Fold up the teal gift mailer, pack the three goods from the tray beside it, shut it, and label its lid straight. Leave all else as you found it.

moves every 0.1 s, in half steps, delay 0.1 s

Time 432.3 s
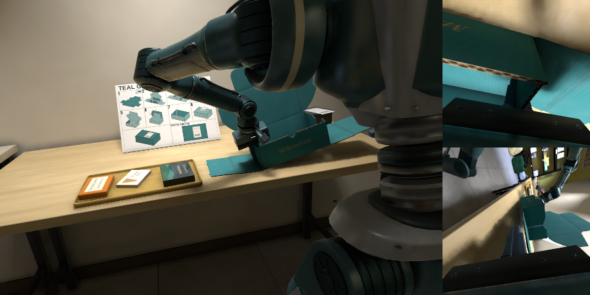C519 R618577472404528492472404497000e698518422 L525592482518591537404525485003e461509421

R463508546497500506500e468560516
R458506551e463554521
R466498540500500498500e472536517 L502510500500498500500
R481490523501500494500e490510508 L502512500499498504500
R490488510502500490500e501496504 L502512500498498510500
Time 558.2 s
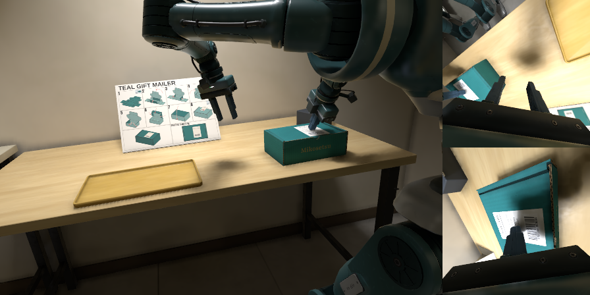C519 R577573491487585552521553418000e652500475 L502553475525597507416518551046e475486399

R500488502
R495476513
R493470525
R489484539
R487502546
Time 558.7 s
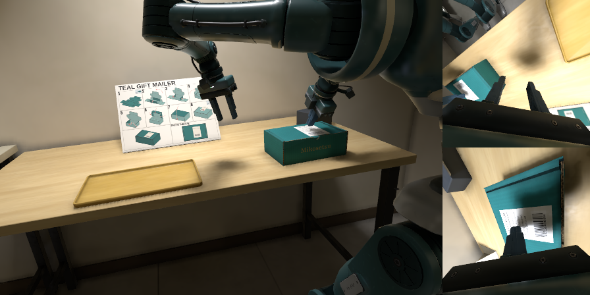C519 R575569497487585552521553418000e652498475 L502553475525597507416518551046e475486399

R490518531
R496528509
R500526500
R502518500e496504499
hold
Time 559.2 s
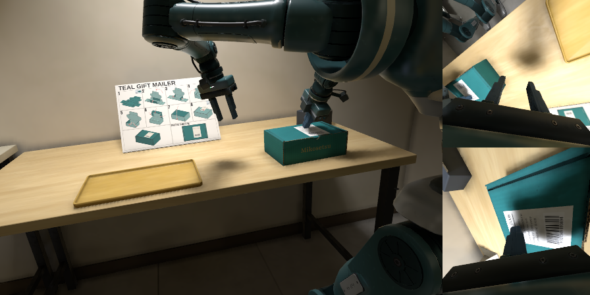C519 R574573500486584552521554418000e651501474 L503553475525597507416518551046e475486399

hold
R502486500
R500458500496500499500
R498432500490498498500
R503428496482500497514
